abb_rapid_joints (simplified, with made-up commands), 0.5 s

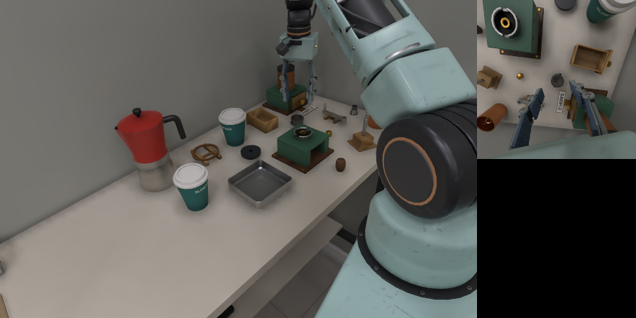R joints 35 55 -25 65 23 65 18, 457 -468 100, 0 0 -100, 98 20 0, 64. Torso joints 408. Base. Camera 29 334 543, 53 -61 -59, -80 -60 -10
MoveAbsJ [34.7,55.2,-25.1,64.9,23.0,64.6,18.3], v10, fine, tool0;
g_MoveTo 64.1;
Set_torso [408.1];
Set_base [0.0,0.0,0.0];

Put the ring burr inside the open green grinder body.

MoveAbsJ [34.7,56.8,-25.0,64.9,23.7,63.2,20.0], v40, fine, tool0;
Set_base [0.0,-0.3,0.0];
